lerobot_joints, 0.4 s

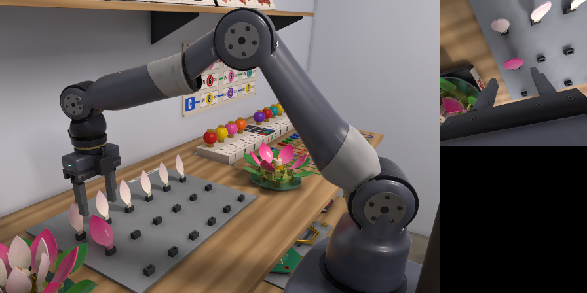R joints -23 49 58 1 75 21, 572 220 130, -5 -1 -100, 3 -100 1, 64. Torso joints 470. Base. Camera -26 664 525, 51 -79 -34, -83 -56 4
{"j1.pos": -22.9, "j2.pos": 49.4, "j3.pos": 58.4, "j4.pos": 0.7, "j5.pos": 75.2, "j6.pos": 21.0, "grip.pos": 58, "t1.pos": 470.1, "forward.pos": 0.0, "left.pos": 0.0, "turn_left.pos": 0.0}

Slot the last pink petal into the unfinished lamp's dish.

{"j1.pos": -22.6, "j2.pos": 50.5, "j3.pos": 59.9, "j4.pos": 0.9, "j5.pos": 72.3, "j6.pos": 20.6, "grip.pos": 58, "t1.pos": 470.2, "forward.pos": 0.0, "left.pos": 0.0, "turn_left.pos": 0.0}
